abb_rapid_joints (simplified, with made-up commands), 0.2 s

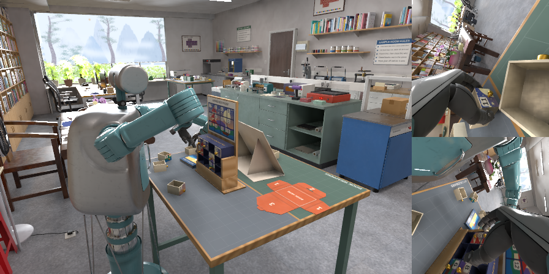R joints 129 23 -105 124 95 -32 -13, 359 59 229, 40 15 -91, -35 94 0, 68, tips 15 5 125, 21 88 125, 4 88 126. L joints 95 54 -112 66 82 -107 121, 417 512 28, -38 -19 -91, 46 -89 -1, 49, tips 15 -15 124, 21 -78 125, 4 -79 125. Torso joints 283. Base. Camera 278 -1113 628, 13 94 -30, 99 -14 -3
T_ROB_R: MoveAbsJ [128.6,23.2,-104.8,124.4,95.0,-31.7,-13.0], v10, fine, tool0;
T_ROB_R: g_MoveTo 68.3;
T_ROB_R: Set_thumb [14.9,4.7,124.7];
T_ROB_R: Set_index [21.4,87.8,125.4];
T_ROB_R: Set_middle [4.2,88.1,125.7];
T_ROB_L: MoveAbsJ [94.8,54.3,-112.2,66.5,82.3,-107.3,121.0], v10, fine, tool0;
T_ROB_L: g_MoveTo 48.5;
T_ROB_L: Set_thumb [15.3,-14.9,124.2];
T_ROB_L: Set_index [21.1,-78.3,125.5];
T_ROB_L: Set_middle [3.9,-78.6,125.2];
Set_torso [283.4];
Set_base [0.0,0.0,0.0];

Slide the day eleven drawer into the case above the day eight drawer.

T_ROB_R: MoveAbsJ [128.7,23.3,-104.8,124.5,95.0,-31.7,-13.0], v10, fine, tool0;
T_ROB_R: g_MoveTo 68.4;
T_ROB_R: Set_thumb [15.0,4.4,124.7];
T_ROB_R: Set_index [21.4,88.0,125.4];
T_ROB_R: Set_middle [4.2,88.3,125.7];
T_ROB_L: MoveAbsJ [98.4,56.2,-111.4,70.4,81.3,-111.0,120.4], v150, fine, tool0;
T_ROB_L: g_MoveTo 33.4;
T_ROB_L: Set_thumb [16.4,-33.5,121.2];
T_ROB_L: Set_index [21.0,-65.4,123.3];
T_ROB_L: Set_middle [3.9,-69.7,123.2];
Set_base [-0.1,-0.3,0.0];
